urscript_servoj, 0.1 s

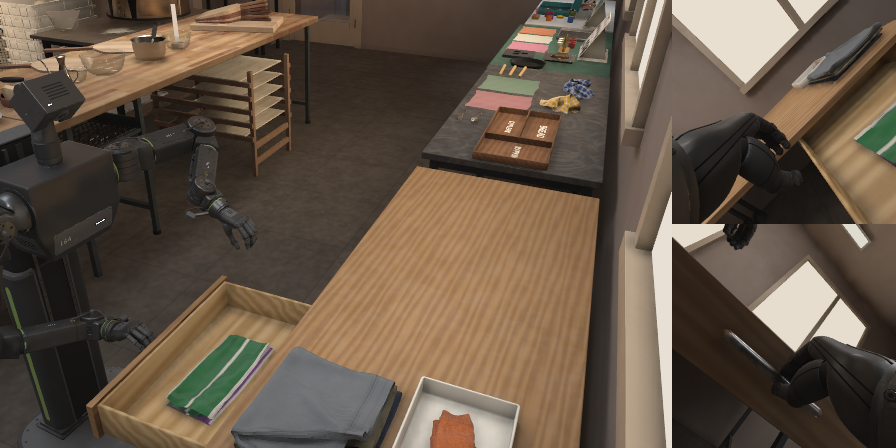R joints -8 23 -69 100 -101 -69 107, 331 -21 731, 85 5 -53, 53 5 85, 0, tips 13 32 104, 17 44 105, 4 43 104, -10 46 102, -23 47 92. L joints 91 88 -112 144 13 -53 81, 439 269 927, 37 -3 -93, -93 7 -37, 31, tips 13 -18 104, 18 -61 106, 3 -61 105, -11 -62 102, -23 -64 92. Torso joints 675. Base. Camera 1337 -917 1836, -39 78 -49, 89 46 1
servoj([-0.1422, 0.4081, -1.2042, 1.7479, -1.7627, -1.2060, 1.8691]) # right
rq_move(255) # right
set_thumb([0.013, 0.032, 0.104]) # right
set_index([0.017, 0.044, 0.105]) # right
set_middle([0.004, 0.043, 0.104]) # right
set_ring([-0.010, 0.046, 0.102]) # right
set_little([-0.023, 0.047, 0.092]) # right
servoj([1.5929, 1.5356, -1.9526, 2.5108, 0.2327, -0.9195, 1.4103]) # left
rq_move(157) # left
set_thumb([0.013, -0.018, 0.104]) # left
set_index([0.018, -0.061, 0.106]) # left
set_middle([0.003, -0.061, 0.105]) # left
set_ring([-0.011, -0.062, 0.102]) # left
set_little([-0.023, -0.064, 0.092]) # left
set_torso([0.675])
set_base([0.000, 0.000, 0.0000])

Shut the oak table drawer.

servoj([-0.1441, 0.4093, -1.2057, 1.7503, -1.7639, -1.2086, 1.8767]) # right
set_thumb([0.017, 0.061, 0.088]) # right
set_index([0.016, 0.026, 0.097]) # right
set_middle([0.004, 0.036, 0.101]) # right
set_ring([-0.010, 0.042, 0.101]) # right
set_little([-0.022, 0.043, 0.091]) # right
servoj([1.5928, 1.5366, -1.9528, 2.5125, 0.2316, -0.9204, 1.4106]) # left
set_thumb([0.012, -0.018, 0.104]) # left
set_index([0.018, -0.062, 0.105]) # left
set_middle([0.003, -0.062, 0.105]) # left
set_base([0.000, 0.000, -0.0002])
